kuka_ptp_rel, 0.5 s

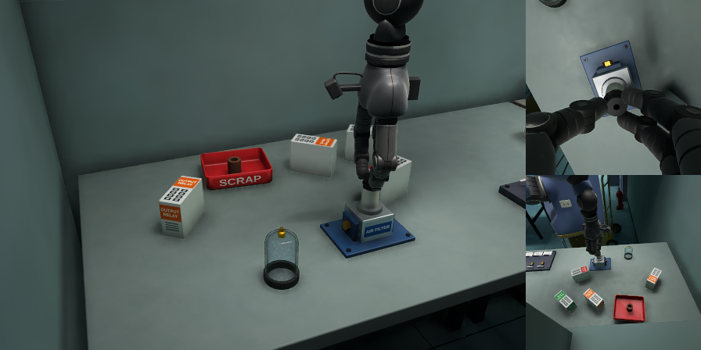R joints 128 15 -110 130 -59 23 -117, 499 46 123, 0 -1 -100, 78 -62 0, 12, tips 0 -18 176, 15 18 178, -15 15 178. Torso joints 576. Camera 85 581 482, 70 -53 -48, -61 -79 -1

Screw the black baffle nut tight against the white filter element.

PTP_REL {A1 -0.01, A2 -0.19, A3 -0.45, A4 0.05, A5 0.41, A6 -0.34, A7 0.08}
GRIP(0.1)
